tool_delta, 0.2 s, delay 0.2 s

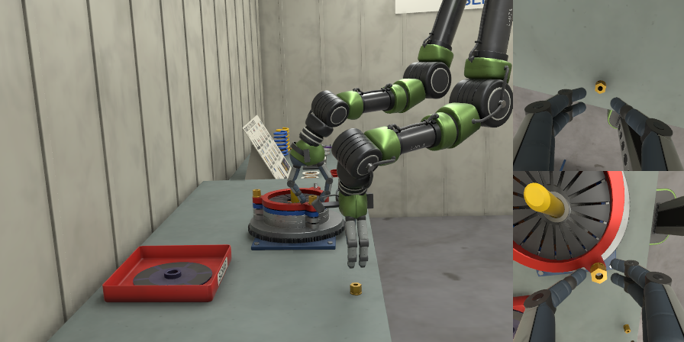R 125 391 1513, 8 100 0, 99 -8 -11, 34, tips 0 -26 146, 12 25 147, -12 25 146. L 180 439 1176, 0 100 -8, 0 8 100, 34, tips 0 26 146, 12 -26 146, -12 -25 146. Base. Camera 519, -1 20 98, 100 6 0

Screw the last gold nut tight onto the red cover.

R500498500501501491500t500500500i500501500m500500500 L500500500500500500499t500499500i500500500m500499500 B500500500
